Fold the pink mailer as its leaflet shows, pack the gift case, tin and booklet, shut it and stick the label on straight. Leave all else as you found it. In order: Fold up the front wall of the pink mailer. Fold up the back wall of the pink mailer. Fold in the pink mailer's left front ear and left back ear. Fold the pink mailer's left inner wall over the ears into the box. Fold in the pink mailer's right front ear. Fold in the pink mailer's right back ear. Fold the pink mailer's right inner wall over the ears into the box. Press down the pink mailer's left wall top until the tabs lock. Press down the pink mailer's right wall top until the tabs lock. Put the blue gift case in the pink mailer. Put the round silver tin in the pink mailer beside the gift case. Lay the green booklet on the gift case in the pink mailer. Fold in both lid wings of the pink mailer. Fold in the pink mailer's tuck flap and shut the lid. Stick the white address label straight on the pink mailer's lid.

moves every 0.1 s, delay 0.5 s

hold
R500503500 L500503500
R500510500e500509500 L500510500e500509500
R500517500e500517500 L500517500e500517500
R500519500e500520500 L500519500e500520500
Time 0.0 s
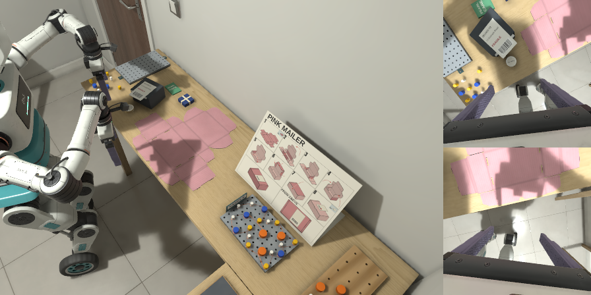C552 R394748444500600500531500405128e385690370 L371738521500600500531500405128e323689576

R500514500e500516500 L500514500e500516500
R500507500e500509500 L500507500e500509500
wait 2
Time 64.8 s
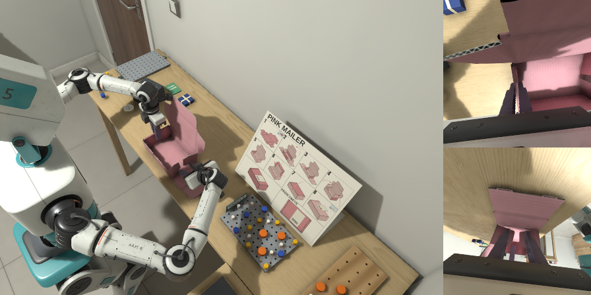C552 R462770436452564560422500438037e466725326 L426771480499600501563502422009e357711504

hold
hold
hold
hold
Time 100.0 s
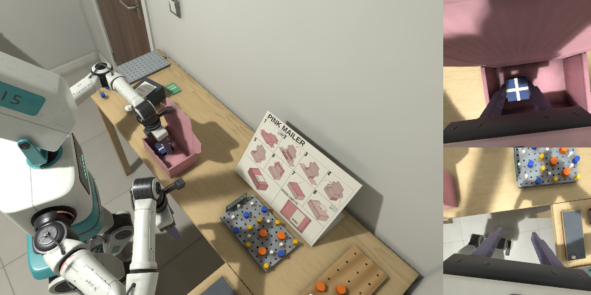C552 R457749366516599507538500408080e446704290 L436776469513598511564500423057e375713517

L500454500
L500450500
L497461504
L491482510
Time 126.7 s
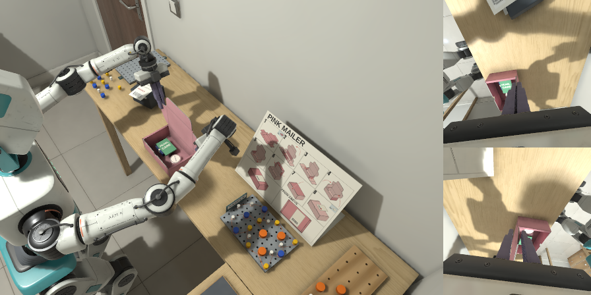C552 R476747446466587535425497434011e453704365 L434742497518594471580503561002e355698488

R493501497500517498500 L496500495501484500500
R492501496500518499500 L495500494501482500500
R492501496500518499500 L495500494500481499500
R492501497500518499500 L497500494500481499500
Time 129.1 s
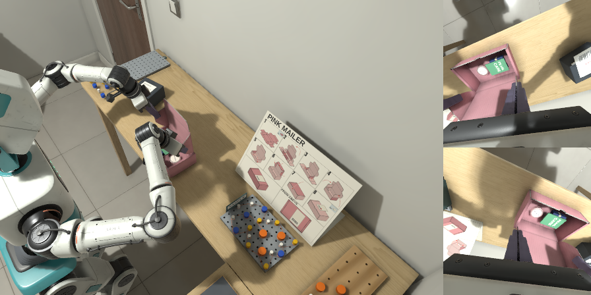C552 R460748445535585540424501565002e457700346 L430742485533592520452499588002e340699499

R495512496511500487500 L492510494511500486500
R496513497511500487500 L493511494511500487500
R495513498510500488500e500512507 L494512495511500487500
R494511500508500491500e497488515 L496510496509500490500e502509501
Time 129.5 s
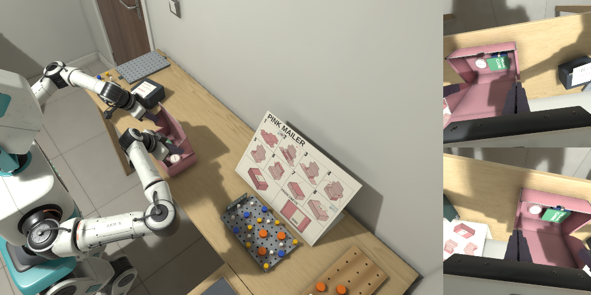C552 R457750445553574542437500578002e456702350 L429744481542584535436500577002e339700499

R497508499505499495500e494465519 L497506497506501494500
R500505499502499498500e496470511 L500503498502501498500
L501502499
hold
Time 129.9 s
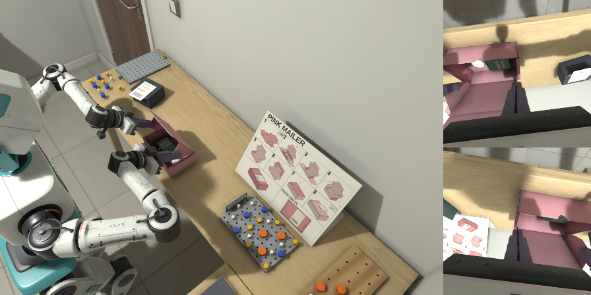C552 R455754443567552553438500579002e457710350 L425749478558565549435501576002e336705502

hold
L501501500500500501512
hold
L502501500
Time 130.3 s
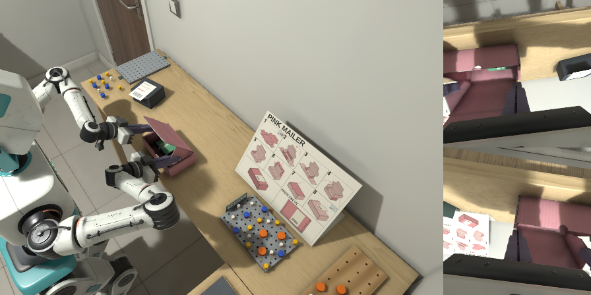C552 R454757443573538558438499579002e455701357 L423751477565552554435501576002e337708501

hold
hold
hold
L498498498
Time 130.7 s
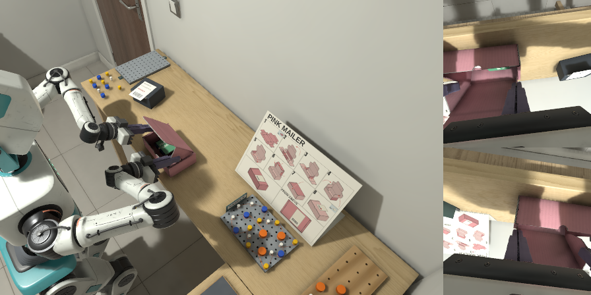C552 R454757442573537558438499579002e455701357 L423751477565552555435501576002e337708501

L493494494
L490491491
L490491491
L491492494500501502500
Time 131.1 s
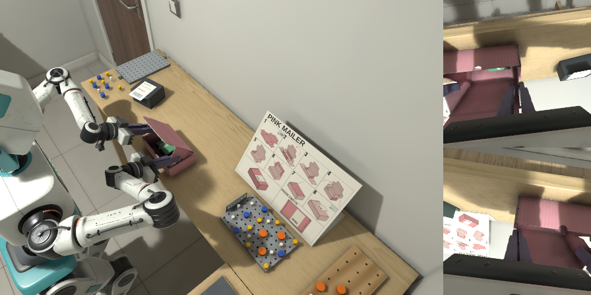C552 R454757442573538558438499579002e455701357 L424752477565553555435501576014e337708501

L494492498501503505500
L495491503503506508505
L493490504505508512500
L492487504506510515508
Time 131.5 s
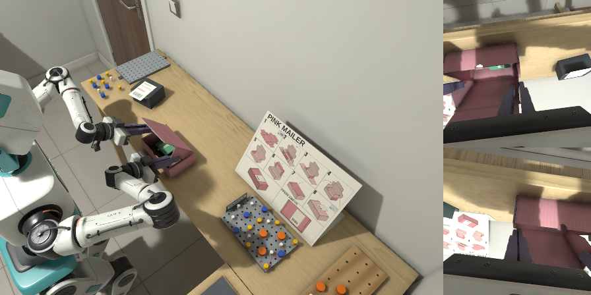C552 R453757443572538558437498578002e455701356 L420748474565553554435501576014e337707501

L492486505506510515500
L492487505505511514511e486479501
L492487505504511514500e486481501
L491487504504512514503
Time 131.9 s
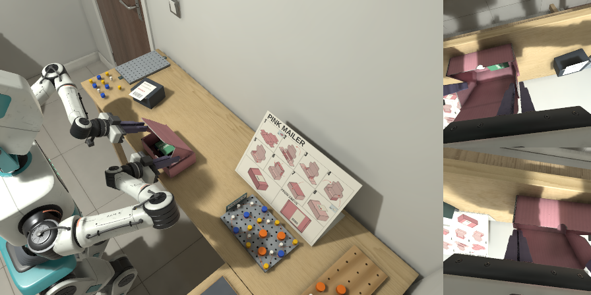C552 R453757443572538558437498578002e455701356 L417745474564557552441492581014e335704502

L491486505505512514500
L495487503505512514504
L501487500504513514500
L507487496503513513503
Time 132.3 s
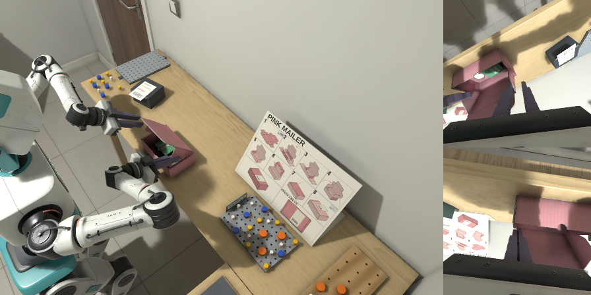C552 R453757443572538558437498578002e455701356 L414739475558566547459473587025e330695503

L512487494503513512500
L514487493503514512503
L513487494503514512500
L512486494503514512503
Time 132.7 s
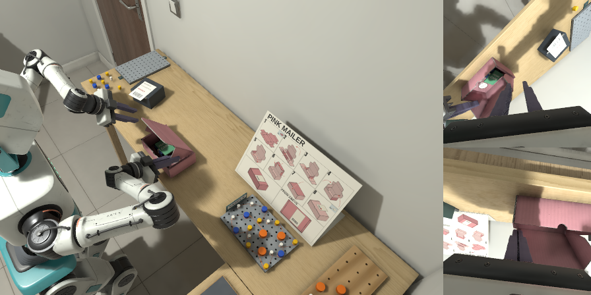C552 R453757443572538558437498578002e455701356 L411733477551575542483461590032e325689503

L512485494502515512500
L515487493501515511503
L519493492501515511500
L524500489502515510504
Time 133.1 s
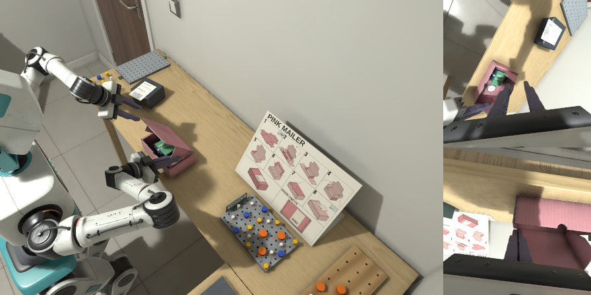C552 R453757443572538558437498578002e455701356 L416727474544582536510456589038e330684500

L529504486501516510500
L532505485500516510503
L533504486500516509500
L528503488500514507500
